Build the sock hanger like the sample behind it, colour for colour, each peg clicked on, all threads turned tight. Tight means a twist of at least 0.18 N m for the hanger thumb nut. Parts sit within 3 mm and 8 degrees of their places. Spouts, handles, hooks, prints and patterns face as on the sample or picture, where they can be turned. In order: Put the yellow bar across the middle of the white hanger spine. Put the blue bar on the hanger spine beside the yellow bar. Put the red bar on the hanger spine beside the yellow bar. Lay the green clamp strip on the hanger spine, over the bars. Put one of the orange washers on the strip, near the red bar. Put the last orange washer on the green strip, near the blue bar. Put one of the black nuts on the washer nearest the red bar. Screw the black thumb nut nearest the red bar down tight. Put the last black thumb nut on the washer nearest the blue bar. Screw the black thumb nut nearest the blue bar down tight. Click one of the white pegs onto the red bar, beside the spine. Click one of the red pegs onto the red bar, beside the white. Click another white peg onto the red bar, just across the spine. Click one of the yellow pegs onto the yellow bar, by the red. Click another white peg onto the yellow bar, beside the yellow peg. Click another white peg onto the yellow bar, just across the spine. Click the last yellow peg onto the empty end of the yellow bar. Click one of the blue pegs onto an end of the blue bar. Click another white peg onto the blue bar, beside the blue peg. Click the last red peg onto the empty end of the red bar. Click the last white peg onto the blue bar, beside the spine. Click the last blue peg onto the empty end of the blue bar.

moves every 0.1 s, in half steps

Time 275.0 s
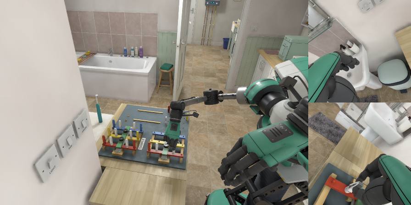C532 R528685425498600496476496403000t516540623i516560625m507545563r490543556l478542550e592655507 L552589315500600500600500510096t515512623i521394624m504394625r487393622l472396602e622606293

hold
R501512502502500499500t500508498i501492498
R500500500t500499500i500499500
R500498500i500501500
R500496500500500500500t500501500i500499500
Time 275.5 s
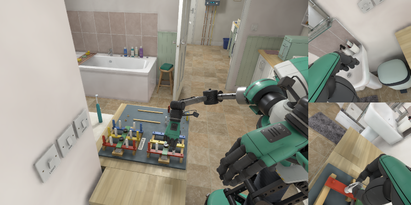C532 R528684425498600497476497403000t515539624i515561625m507545563r490543556l478542550e592654507 L551589315500600500600500510096t515512623i521394624m504394625r487393622l472396602e622606294

R500478500t500501500i500500499
R503456503t500499500i500501500
R509434520500502500500t500496500i500504500
R515426542t500492500m500498503r500498503l500498503
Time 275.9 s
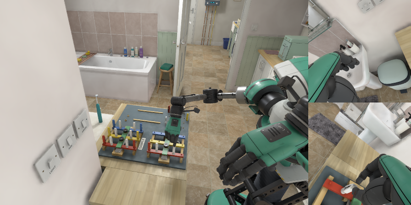C532 R529676427498600497475496403002t515537624i516563625m507545563r490543556l478542550e591652508 L551589315500600500600500510096t515512623i521394624m504394625r487393622l472396602e622606294

R525446570501504498500t500492500i500502500m500499503r500499503l500499503
R535476592501506498500m500499507r500498506l501498506e553474567
R540494603501506498500t500496501r500500504l501499503
R540498605501506498500m500500503r500499503
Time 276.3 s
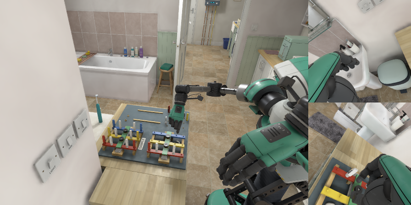C532 R534669442498600498472497404009t515530624i516565625m507544568r490541561l478540555e601646521 L551589315500600500600500510096t515512623i521394624m504394625r487393622l472396602e622606294

R540500605501506498500m500500502r500500502l500500502
R540502605501506498500m500500502r500500502
R538500606501506498500r500500502
R538500606501506498500m500500502r500500502l500500502
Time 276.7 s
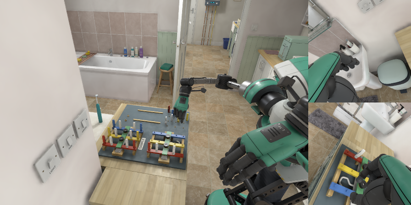C532 R542669465499600498467498405011t515528625i516565625m507543571r490541564l478540557e620637533 L551589315500600500600500510096t515512623i521394624m504394625r487393622l472396602e622606294

R540500603501506498500m500500502
R540500603501508498500m500500502r500499501
R538498604502508499500r500499501l501499501
R538500604502506499500e568430501
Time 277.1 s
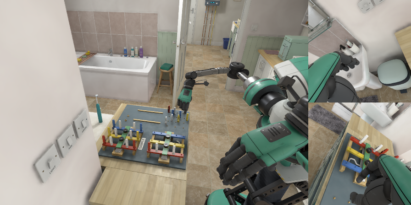C532 R552669490500600499462499408011t515528625i516565625m507543573r490540566l478539559e638619538 L551589315500600500600500510096t515512623i521394624m504394625r487393622l472396602e622606294

R537510600501506498500e555450496
R532524591499506498500
R524548566501504498500
R515564540
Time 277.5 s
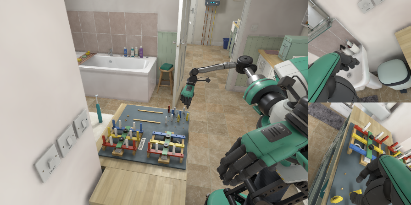C532 R558673507500600499458499409011t515528625i516565625m507543574r490540566l479539560e647611537 L551589315500600500600500510096t515512623i521394624m504394625r487393622l472396602e622606294

R506562515
R501546504
R500524500
R502508499
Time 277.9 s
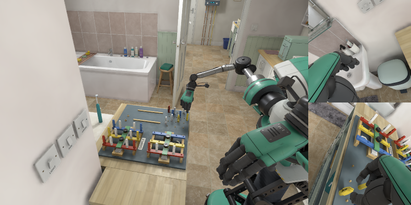C532 R559684511501600500458500409011t515528625i516565625m507543574r490540566l479539560e645612538 L551589315500600500600500510096t515512623i521394624m504394625r487393622l472396602e622606294

hold
hold
R500510500
R500520500
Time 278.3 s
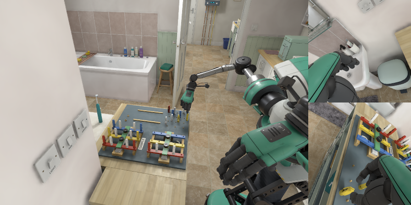C532 R559685511501600500458500409011t515528625i516565625m507543574r490540566l479539560e645612538 L551589315500600500600500510096t515512623i521394624m504394625r487393622l472396602e622606294

R499528498498500501500
R499530498t500504500i500498500
R498526501t500506499i500496500
R501518502
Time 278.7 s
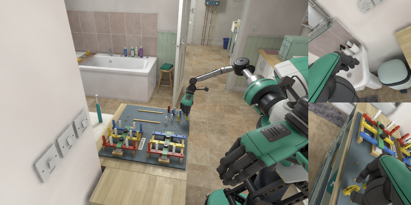C532 R559691510501600499458499409007t515531625i516563625m507543574r490540566l479539560e644614538 L551589315500600500600500510096t515512623i521394624m504394625r487393622l472396602e622606294

R500510500t500505500i500496500
Ri500496500
Rt500503500i500496500
Rt500504500i501495500
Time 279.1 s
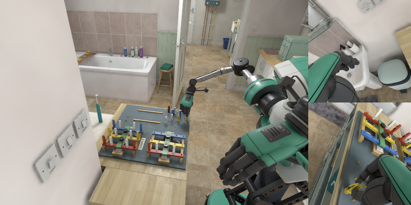C532 R559693510501600499458499409001t515535625i516559626m507543574r490540566l479539560e643615538 L551589315500600500600500510096t515512623i521394624m504394625r487393622l472396602e622606294

Rt500503499i500498499
Rt500507498i501494498m500500499r500500498l500501498
R500496500t501512496i502490496m500500497r500500497l501500497
R500482500t501512496i502489496l501500497
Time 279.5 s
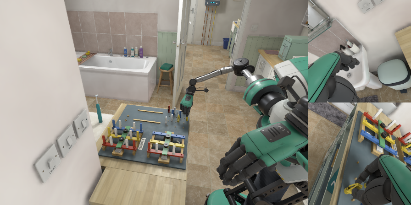C532 R559693510501600499458499409000t515537624i516558625m507544573r490540564l479539558e644615538 L551589315500600500600500510096t515512623i521394624m504394625r487393622l472396602e622606294

R497462495t501512496i502488496m500500497r500500497l501500497
R480448478500498500500m500500497r500500497
R461446461500496500500m500500497r500500497l500500498
R444460444500494500500m500500497r500500497l500500498
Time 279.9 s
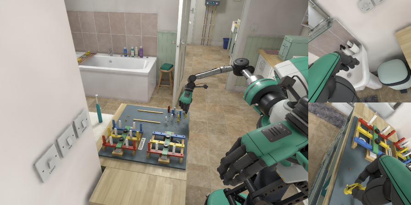C532 R555683506501600499459499409000t515537624i516558625m507544569r490540561l479539555e642616538 L552588315500600500600500510096t515512623i521394624m504394625r487393622l472396602e622606294

R431476433498494501500
R425488429498494501500t502512496m500500497r500501497l500501498
R425494429499494502500
R427494428501494502500m500500497l500501498
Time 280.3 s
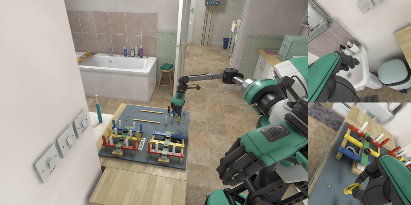C532 R540680491501600498464498407000t515537624i516558625m507544565r491540558l479540553e626633536 L551589315500600500600500510096t515512623i521394624m504394625r487393622l472396602e622606294

R427494426501494502500
R427494426499494502500m500501498r499501499l500501499
R427496426499492502500
R427496426501492502500e415520438
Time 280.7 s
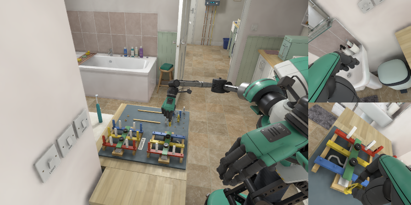C532 R524679476500600498469498405000t515537624i516558625m507545563r490541557l478541551e607645525 L551589315500600500600500510096t515512623i521394624m504394625r487393622l472396602e622606294

R427494426501494502500r500502499e420508432
R427494428499494502500e425502427
R427496428499494502500
R430500432499494502500
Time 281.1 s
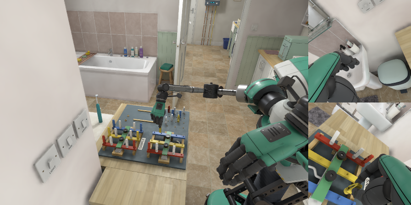C532 R508678460500600497473497404000t515537624i516558625m507545563r490543556l478541551e589645509 L551589315500600500600500510096t515512623i521394624m504394625r487393622l472396602e622606293

R439500440499494502500
R456510458
R474516478
R490512492501500502500
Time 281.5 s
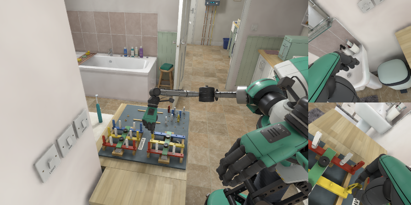C532 R498679450500600497476497403000t515537624i516558625m507545563r490543556l478541551e581643495 L551589315500600500600500510096t515512623i521394624m504394625r487393622l472396602e622606293

hold
R501500502
hold
R500502500
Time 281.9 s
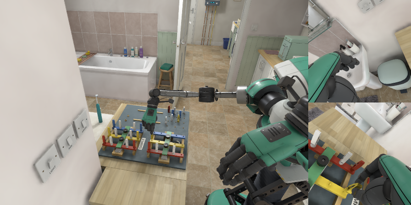C532 R498680450499600497476497403000t515537624i516558625m507545563r490543556l478541551e580643494 L551589315500600500600500510096t515512623i521394624m504394625r487393622l472396602e622606294

R500506500
R499510502500502500500
R499512502
R500510500
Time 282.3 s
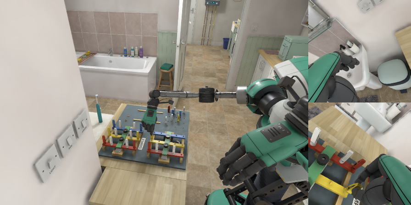C532 R497682450499600497475497403000t515537624i516558625m507545563r490543556l478541551e581644494 L551589315500600500600500510096t515512623i521394624m504394625r487393622l472396602e622606293

R500506500
hold
hold
hold
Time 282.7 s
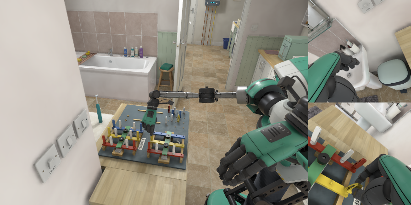C532 R497682450499600497475497403000t515537624i516558625m507545563r490543556l478541551e581644494 L551589315500600500600500510096t515512623i521394624m504394625r487393622l472396602e622606293

R502506499501500502500t503515494i502485494
R502512499t503516494i502484494
R502514501l500501500
R501518504
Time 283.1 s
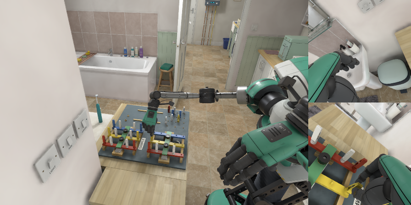C532 R498683450498600497476496403000t516538624i516558625m507545563r490543556l478542551e581645495 L552588315500600500600500510096t515512623i521394624m504394625r487393622l472396602e622606293

R501522504
R499526504
R500528506
R500532506
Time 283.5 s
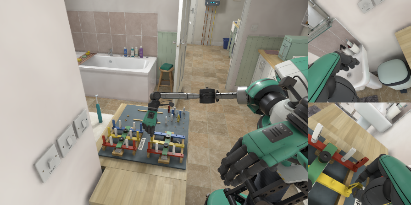C532 R497685450497600496475496403000t516538624i516558625m507545563r490543556l478542551e581646495 L552589315500600500600500510096t515512623i521394624m504394625r487393622l472396602e622606293

hold
Rt501516494
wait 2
R501514502502500499500t501508497i502491497
R500502500500500500500t501500500i500499500
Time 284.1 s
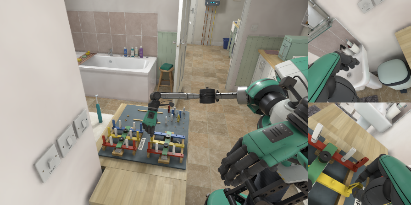C532 R498685450497600496475496403000t515538624i516558625m507545563r490543556l478542551e582646495 L552589315500600500600500510096t515512623i521394624m504394625r487393622l472396602e622606293

R500498500t500499500i500501500
R500494500
R501478502t500500499i500501500
R503458503501502502500t500499500i500501500
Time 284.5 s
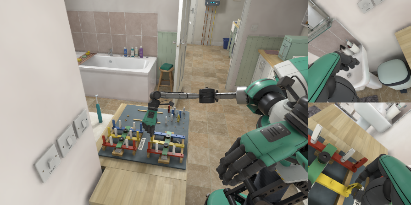C532 R497683450497600496475496403001t516536624i516560626m507545563r490543556l478542551e582646496 L551589315500600500600500510096t515512623i521394624m504394625r487393622l472396602e622606294

R514442521500514500500t500494500i499505500m500500502r500499502l500499501e517484541
R526442545499528498500t499493501m500500504r500497503l501498505e534486567
R542464572499542498500m500499504r500499505l500499503
R552486586499554498500i500502500m499499507r500499503l501498505
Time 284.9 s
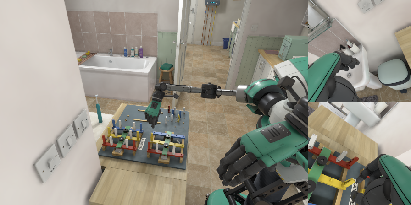C532 R502672459497600497457496410009t515530624i515565626m507544566r490541559l478540554e589643509 L551588315500600500600500510096t515512623i521394624m504394625r487393622l472396602e622606294

R555500591499558496500t500498500m499500504r500500502l501499504
R555500591499558496500m499501504r500501504
R555500589499558498500m500500502r500500504l500500502
R554500589501558498500m500500502r500500502l500500502
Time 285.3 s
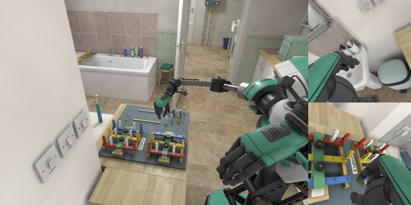C532 R514672479497600498423497436012t515528624i515566626m506544571r490541564l479539558e609641528 L551589315500600500600500510096t515512623i521394624m504394625r487393622l472396602e622606294

R555498591501558496500m500500502r500500502
R555500591499558496500m500500502r500499501
R555502591499558496500
R552508586499556496500r500499501
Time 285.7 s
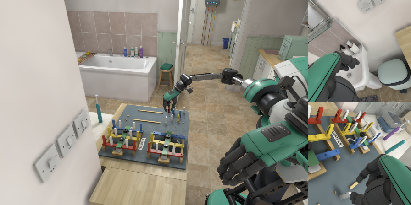C532 R526673498499600499403499474011t515528624i515566626m506544574r490540565l479539560e628629537 L551589315500600500600500510096t515512623i521394624m504394625r487393622l472396602e622606294

R538532565501542498500
R523556539501526498500
R509558518499512498500
R502544506
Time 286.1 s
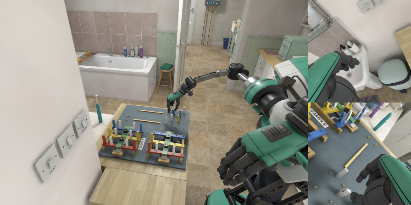C532 R532681508500600499400500496011t515528624i515566626m506544574r490540566l479539560e636623538 L552589315500600500600500510096t515512623i521394624m504394625r487393622l472396602e622606293

R500524500
hold
hold
hold
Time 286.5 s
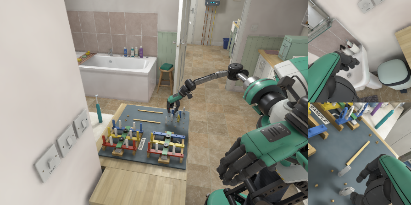C532 R532685508500600499400500497011t515528624i515566626m506544574r490540566l479539560e635623538 L551589315500600500600500510096t515512623i521394624m504394625r487393622l472396602e622606294

R500518500
R499534502t500502500i500497500
R501538502499498498500t500504500i500494500
R500530500t500504500
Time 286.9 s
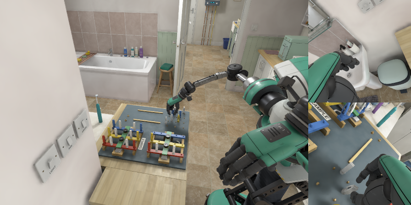C532 R532691508501600499400501496008t515530624i515563626m506544574r490540566l479539560e634625538 L551589315500600500600500510096t515512623i521394624m504394625r487393622l472396602e622606294

R499518498t500504500i500494500
R500506500t500504500i501494500
Rt500504500i501494500
Rt500504500i501493499
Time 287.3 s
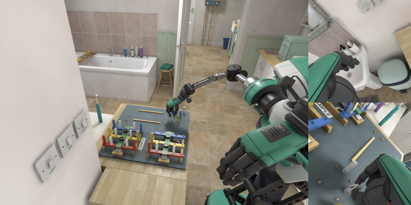C532 R532693508501600499400501496002t515534624i516557626m506544574r490540566l479539560e634626538 L551589315500600500600500510096t515512623i521394624m504394625r487393622l472396602e622606294

Rt501503499i501495498l500500499
Rt501508497i501491496m500500498r500500498l500500498
R500498500t501513495i502488495m500500497r500500497l501500497
R499480498i502489496m500500497
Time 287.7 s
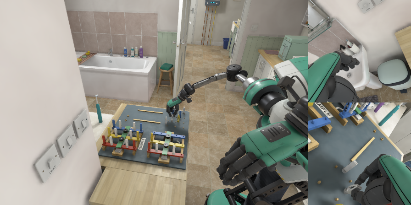C532 R532693508501600499400501496001t515534624i516555625m506544573r490540565l478539559e634626538 L551589315500600500600500510096t515512623i521394624m504394625r487393622l472396602e622606294

R498460492500496500500i502489496m500500497r500500497l501501497
R490446470501480502500i502488496m500500497r500500497
R478444442501464502500t502511497m500500497r500500497l500500498
R466458420500452500500m500500497r500500497l500500498
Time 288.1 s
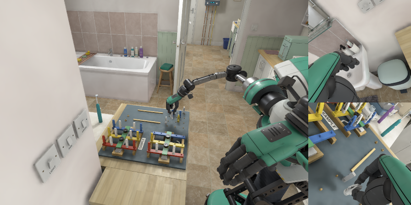C532 R529683502500600500402500482000t515535624i516556626m506544568r490540561l479540555e632627538 L552588315500600500600500510096t515512623i521394624m504394625r487393622l472396602e622606294

R462478411500446500500
R462490404498442501500m500500497r500501497l500501498e429550473
R462492404499440502500
R462492404499440502500
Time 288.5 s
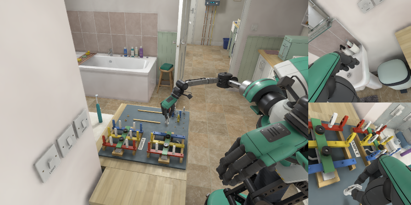C532 R521679482500600499418499443000t515535624i516555626m506544565r491541558l479541553e617638532 L551589315500600500600500510096t515512623i521394624m504394625r487393622l472396602e622606294

R465494406499442502500t502512496m500501498r499501499l500501498
R463494406499442502500
R463494406501442502500
R466496410501446502500m500500499r500502499
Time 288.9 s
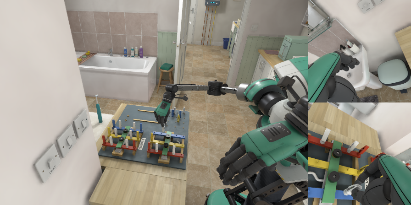C532 R513678461500600498450498414000t515535624i516555626m506545564r490541557l478542551e598646518 L551589315500600500600500510096t515512623i521394624m504394625r487393622l472396602e622606294

R468498417499450502500
R478508440499464502500
R486516464501478502500
R495512487501490502500
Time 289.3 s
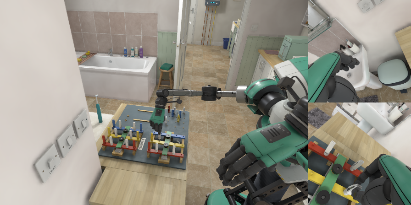C532 R509679448499600498474498403000t515535624i516555626m506545563r490543556l478542551e587647505 L551589315500600500600500510096t515512623i521394624m504394625r487393622l472396602e622606294

hold
hold
hold
R499502498498504499500
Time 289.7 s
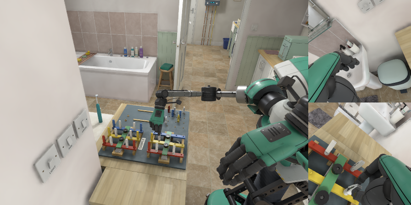C532 R508680448499600498477497403000t515535624i516555626m506545563r490543556l478542551e587647504 L551589315500600500600500510096t515512623i521394624m504394625r487393622l472396602e622606294

R499506496498506499500
R499506498498506499500
R500506500
R502508501
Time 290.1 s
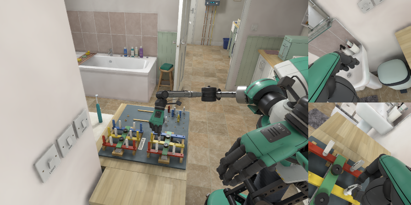C532 R508681447500600496473496404000t515535624i516555626m506545563r490543556l478542551e587648504 L551589315500600500600500510096t515512623i521394624m504394625r487393622l472396602e622606294

R502510499
R500506500
hold
hold
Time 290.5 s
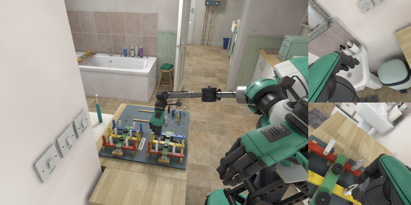C532 R508682447500600496473496404000t515535624i516555626m506545563r490543556l478542551e587649504 L551589315500600500600500510096t515512623i521394624m504394625r487393622l472396602e622606294

R500506500500498500500t503514496i502486495
R501512502t503516494i503484493
R501516502
R501520504500500500500t503516494
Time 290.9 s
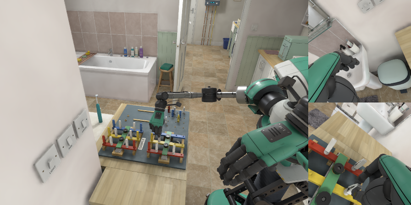C532 R508683447499600496474496403000t515536624i517555626m506545563r490543556l478542551e587649504 L552589315500600500600500510096t515512623i521394624m504394625r487393622l472396602e622606294

R501522504i502483493
R501526504
R499530504
R500534506
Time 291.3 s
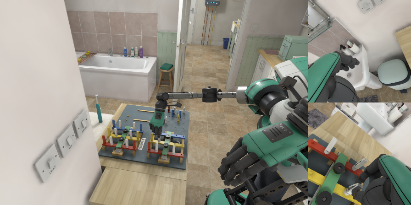C532 R508684447498600495474495404000t515536623i516556625m506545563r490543556l478542551e588650504 L552588315500600500600500510096t515512623i521394624m504394625r487393622l472396602e622606293

Rt501515495
hold
hold
hold
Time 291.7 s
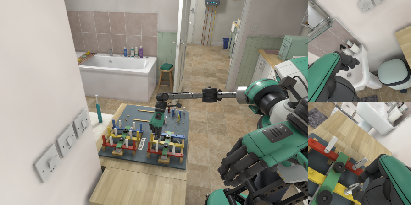C532 R508685447498600495474495404000t515536623i516556625m506545563r490543556l478542551e588650504 L552589315500600500600500510096t515512623i521394624m504394625r487393622l472396602e622606293

R501512502502500499500t501511497i502486495
R500502500t501504499i501495499
R500500500499500498500t500499500i500501500e499492504
R500496500t500500499
